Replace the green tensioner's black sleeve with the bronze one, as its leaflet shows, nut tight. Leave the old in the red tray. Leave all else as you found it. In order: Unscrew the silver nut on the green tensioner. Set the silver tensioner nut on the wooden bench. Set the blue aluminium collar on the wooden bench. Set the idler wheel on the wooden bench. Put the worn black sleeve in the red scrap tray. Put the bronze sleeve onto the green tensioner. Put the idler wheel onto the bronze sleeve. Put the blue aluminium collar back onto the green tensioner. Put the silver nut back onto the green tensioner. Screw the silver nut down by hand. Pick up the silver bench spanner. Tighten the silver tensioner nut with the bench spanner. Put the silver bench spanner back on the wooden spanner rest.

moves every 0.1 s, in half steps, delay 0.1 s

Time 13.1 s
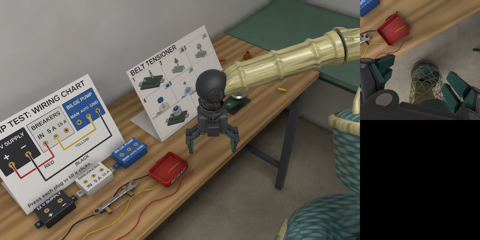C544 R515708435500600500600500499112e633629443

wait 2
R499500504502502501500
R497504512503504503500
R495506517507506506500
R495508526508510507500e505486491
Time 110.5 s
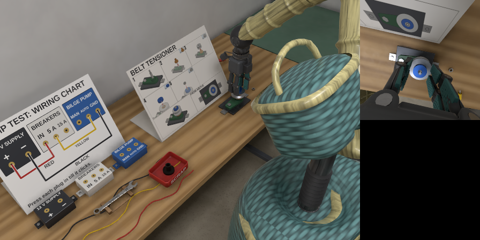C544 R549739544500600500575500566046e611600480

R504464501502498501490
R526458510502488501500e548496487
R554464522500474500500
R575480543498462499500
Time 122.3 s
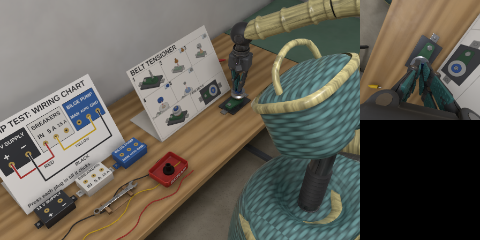C544 R549736544499600500419499558008e643625491

R501498498499618498500
R501498498499620498500
R501498498501620498500e433440472
R501498498501620498500
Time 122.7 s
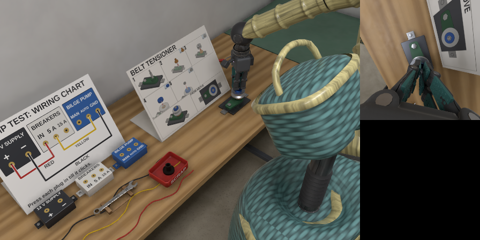C544 R549736544499600500492500600008e632613486

R501498498499620498500
R501498498499620498500e412446468
R501498498499620498500
R501500498499620498500
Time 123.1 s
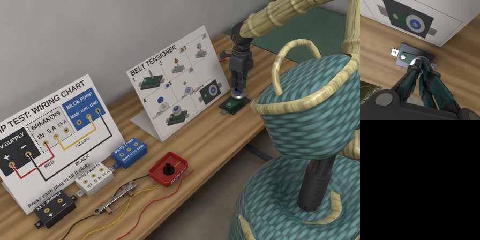C544 R549736544499600500572501569008e617602480

R501500498499618496500e402462465
R501500498499618496500
R501500498499618498500
R500500500501620498500
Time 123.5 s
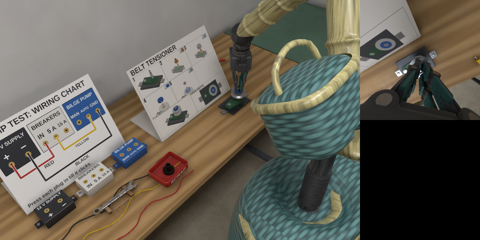C544 R549736544499600500599501488008e597594473

R500500500501620498500e399488466
R500500500499608498500
R500500500499586498500
R500500500501554498516
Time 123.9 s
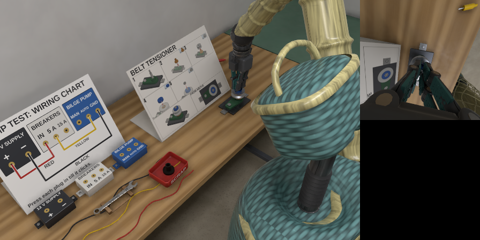C544 R549736544499600500558500419008e577591466

hold
hold
hold
R500498500500472500500
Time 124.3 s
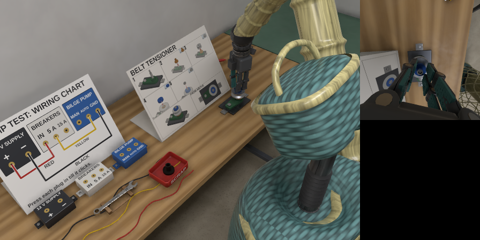C544 R549736545500600500545500410024e571591464

R499498498500424500500e563500521
R502500499500390500500
R502500499500380500500e599510533
R498498499500380500500
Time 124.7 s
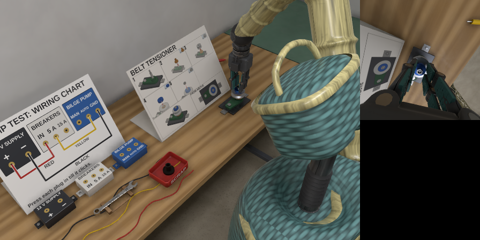C544 R549736544500600500587500450024e582591468

R498498499500380500500
R501500498500380500500e600530536
R500500500499380502500
R500500500499380502500
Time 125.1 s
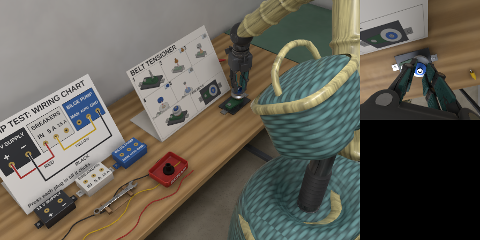C544 R549736544500600500593500536024e602596475

R500500500500380500500
R499500498500380500500e585550536
R499500498500380500500
R500500500499380502500e576560531
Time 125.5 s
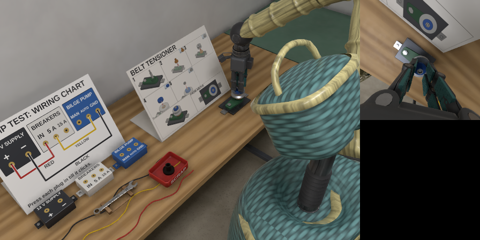C544 R549736544500600500530500595024e622605482

R498500499499380502500
R499500498500382500500e563560527
R499498498500384500500
R498500499500386500500
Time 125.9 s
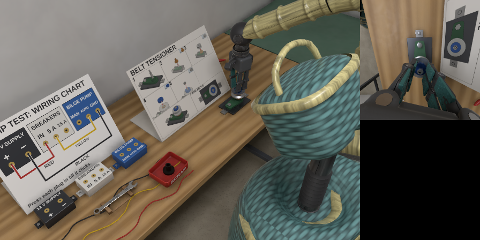C544 R549736544500600500445500583024e637618489

R500500500500388500500e542552519
R501500498500396500500
R501500498499412502500
R499500498500434500476
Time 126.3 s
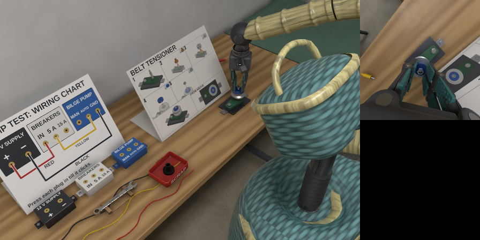C544 R549736544500600500402500519024e646628493

R499498498500464500500
R498498499500486500500
hold
hold
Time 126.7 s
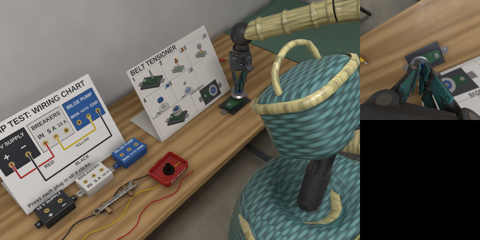C544 R549736544500600500400500494008e648631494

hold
R501498498500546500500e493488496
R500498500500592500500
R500498500500610500500e469456485
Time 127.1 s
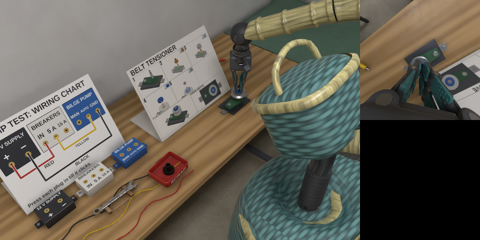C544 R549736544500600500401500517008e647631493

R500498500501612498500
R501498498501612498500e459450482
R501498498501614498500
R501500498501616498500
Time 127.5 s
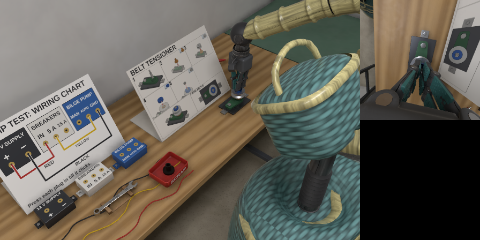C544 R549736544499600500445500584008e640621490

R501500498499618498500e437442473
R501500498499620498500
R501500498501620498500e424444469
R501500498501620498500
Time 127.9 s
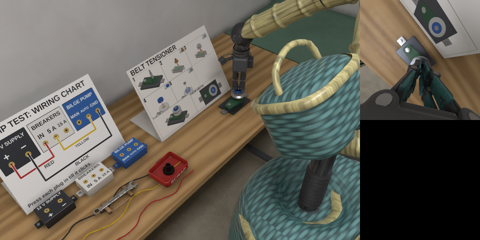C544 R549736544499600500530500595008e627609484

R501500498499622498500
R501500498499622498500
R501500498499620498500e406460466
R501500498499620498500
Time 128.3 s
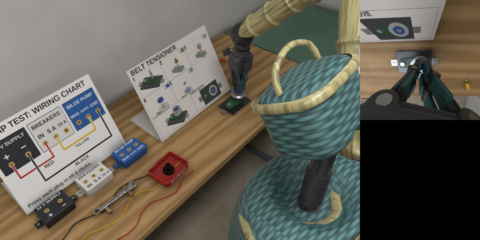C544 R549736544499600500593501536008e609598477

R501500498499620498500
R500500500499620498500e398478466
R500500500499620496500
R500500500499610498500e405490470
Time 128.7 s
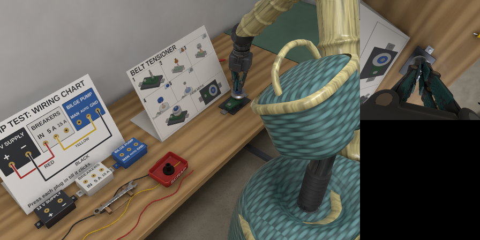C544 R549736544499600500586501450008e589592470

R500500500501592498500
R500500500501562498516
hold
hold
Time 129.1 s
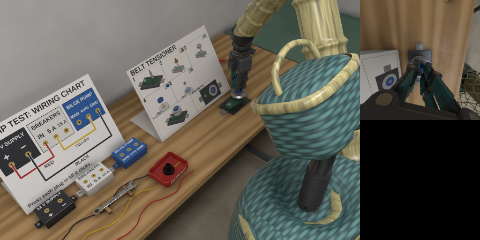C544 R549736545499600500544500410022e572591465

hold
R501498498500470500500e529500508
R501498498500424500500
R502500499500392500500e592506529
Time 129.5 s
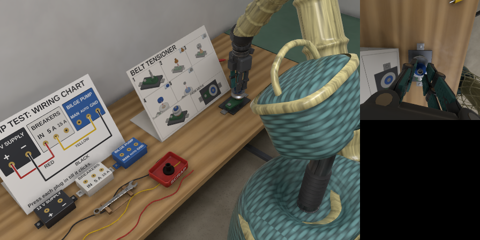C544 R549736544500600500558500418024e574591465

R502500501500380500500
R498500499500378500500
R498498499500380500500e600524536
R499500498499380502500
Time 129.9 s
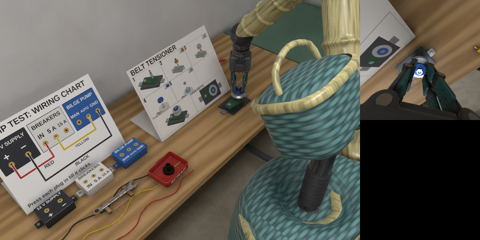C544 R549736544501600500600499493024e593593472

R500500500499380502500
R500500500500382500500
R498498499500380500500e590548535
R499498498499380502500
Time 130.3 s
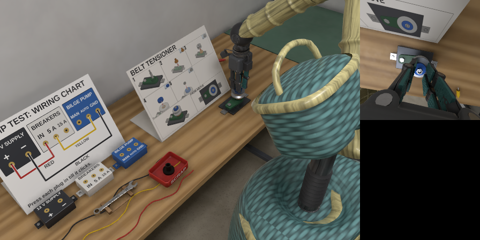C544 R549736545500600500568500573024e613600479

R502500499499380502500
R500502500500382500500e570558531
R496500499500384500500
R498500499500386500500
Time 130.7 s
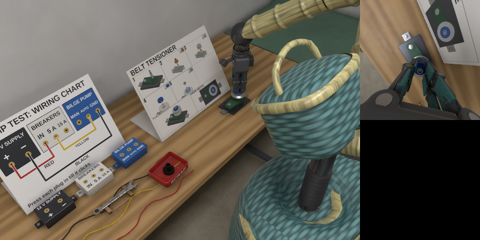C544 R549736545500600500486500599024e631612486

R501500498500386500500e551556524
R499500498500386500500
R498500499499388502500
R498500499499394502500e535548516
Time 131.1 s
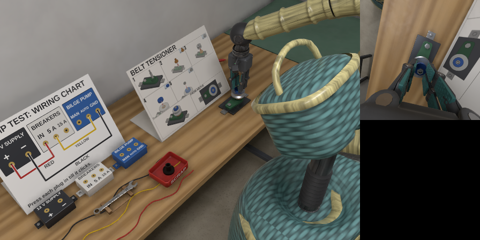C544 R549736544500600500417500555024e642624491

R501498498500410500500
R501500498500432500476
R499500498500462500500
R498500499500484500500
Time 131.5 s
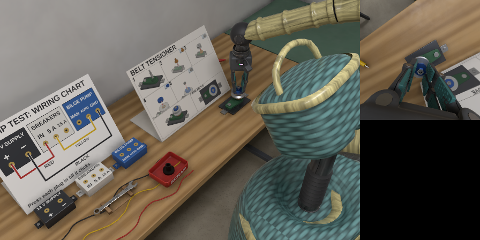C544 R549736544500600500400500499018e648632494

hold
R500498500500510500500
R500498500500550500500e493486494
R500498500500590500500
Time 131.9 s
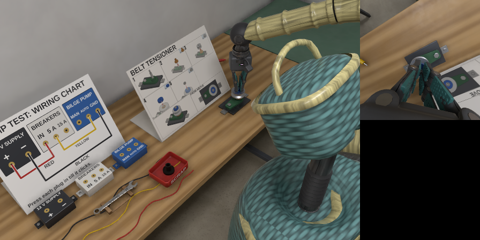C544 R549736544500600500400500502008e648632494

R500498500500608500500e471458485
R501498498501612498500
R501498498501612498500e459448482
R501498498501614498500
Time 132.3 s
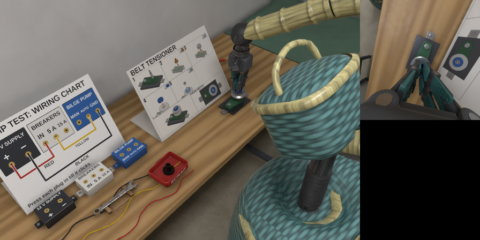C544 R549736544499600500430500572008e642624491

R501498498501618498500e447444476
R501498498499620498500
R501498498499622498500
R501498498499620498500e424440469
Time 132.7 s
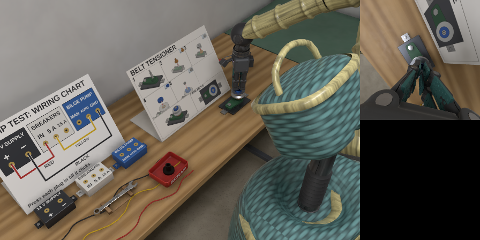C544 R549736544499600500510500599008e632613486

R501498498501620498500
R502498499499622498500e412448466
R502498499499622498500
R501498498499622498500e404458465
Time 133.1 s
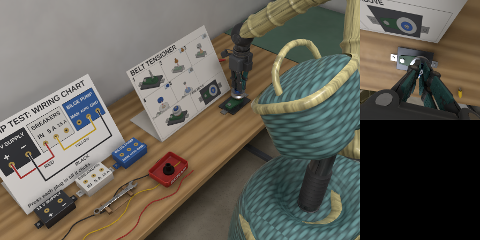C544 R549736544499600500584501554008e615601480

R501498498499620496500
R501498498499620496500e398470466
R500498500499620498500
R500498500501620498500
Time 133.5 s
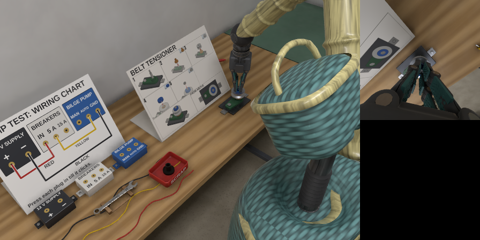C544 R549736544499600500595501467008e595593473

R500498500501608498500
R500498500499590498500
R500498500499558498500e449500483
R502498501501524498500
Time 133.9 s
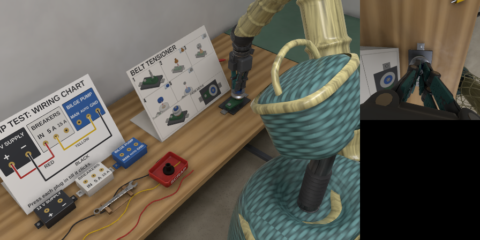C544 R549736544499600500548500412008e576591466

hold
hold
R500500500500500500500
hold
hold
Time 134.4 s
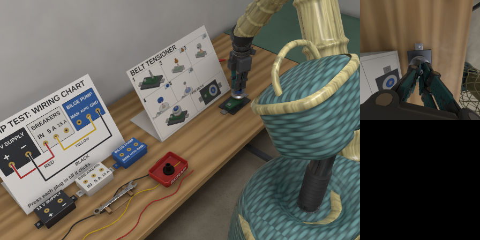C544 R549736544499600500543500410008e574591466

hold
R500500500500500500500
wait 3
R500498500500496500516
R500498500502494499500
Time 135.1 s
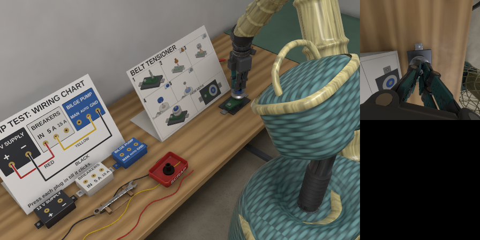C544 R549736544499600499543499410008e574591466

hold
R499498498500492500500
R501498498500452500500
R502500499500408500500
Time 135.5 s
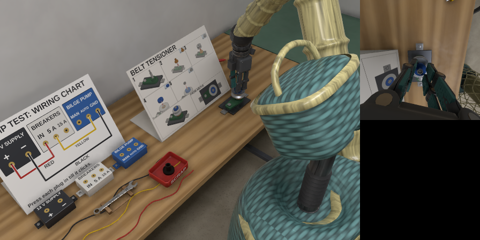C544 R549736544500600500551500414024e574591465

R501500498500386500500e595510532
R500500500500382500500
R500498500499382502500
R498500499499384502500
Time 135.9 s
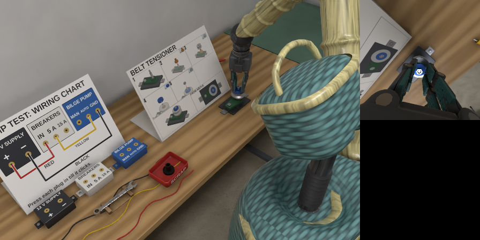C544 R549736544500600500598500480024e592593471

R498498499500382500500e594534534
R500498500500382500500
R500500500500384500500
R501500498500384500500e584548533
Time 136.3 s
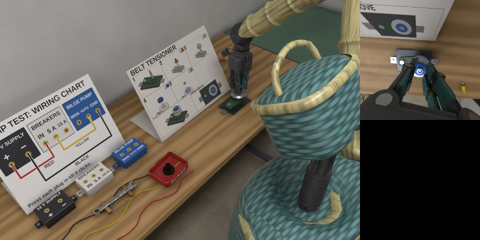C544 R549736545500600500578500562024e612600478

R499500498499384502500
R498500499499384502500
R498502499500382500500e566558530
R498500499500382500500
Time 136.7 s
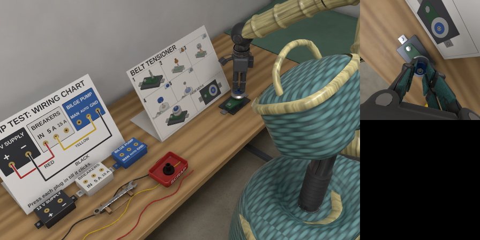C544 R549736545500600500503500600024e629611485

R498500499500386500500
R498498499499388502500e550554523
R499498498499388502500
R501500498500388500500e541552518
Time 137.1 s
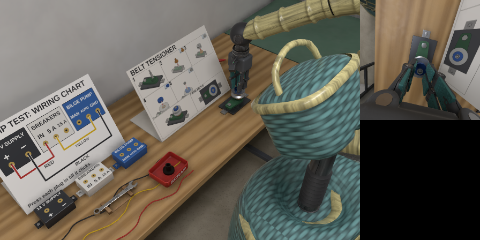C544 R549736545500600500427500568024e641622491

R500500500500402500500
R498500499500424500476
R499500498500452500500
R499500498500480500500
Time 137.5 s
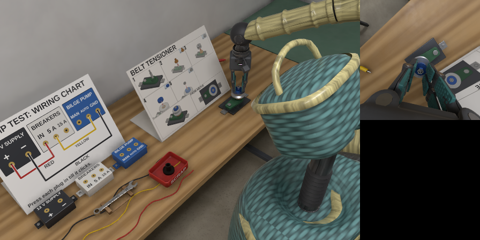C544 R549736545500600500400500509019e647631494

R498498499500494500500
R500498500500502500500
R500498500500536500500e497490495
R500498500500580500500
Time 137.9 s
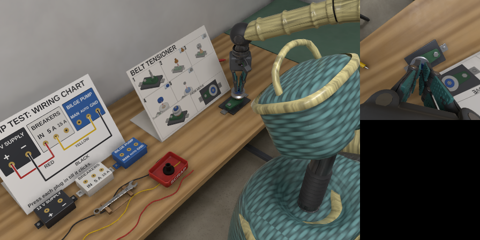C544 R549737544500600500400500507008e648632494

R500498500500606500500e473458486
R501498498501612498500
R501498498501614498500e460448480
R501498498501614498500
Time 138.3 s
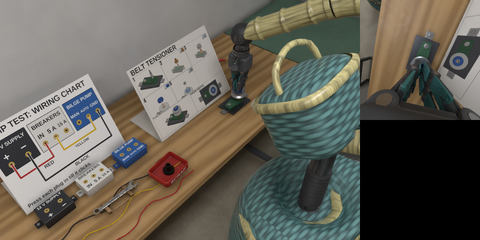C544 R549737544499600500432500574008e643624491

R501498498501616498500e447444476
R501498498499618498500
R501498498499618498500
R501498498501620498500e426442470
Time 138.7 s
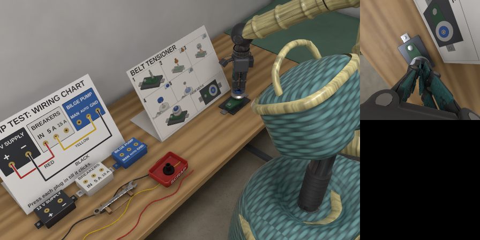C544 R549737544499600500512500599008e632613487

R501498498501620498500
R502498499499618498500
R502498499499618498500
R501498498499618498500e406458466
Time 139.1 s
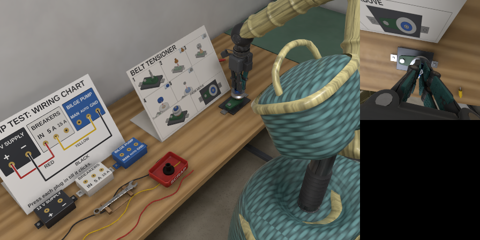C544 R549737544499600500584501554008e616602480

R501498498499620498500
R501500498499620498500e399470466
R501500498499618496500
R501500498499618496500e397482468
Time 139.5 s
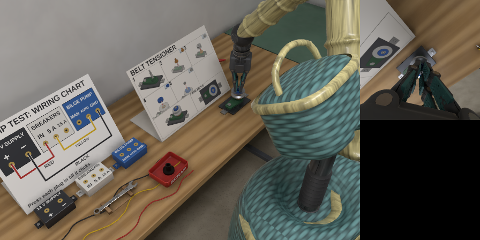C544 R549737544499600500595501468008e596594473

R500500500499608498500
R500500500501590498500
R500500500501560498516
hold
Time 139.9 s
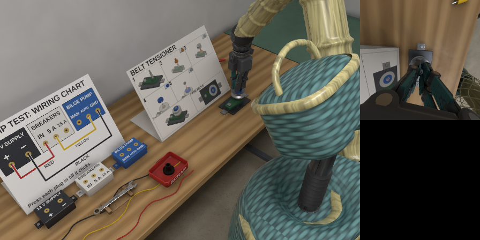C544 R549737544499600500550500413008e578591467

hold
R501498498
R501496498500476500500
R501496498500430500500
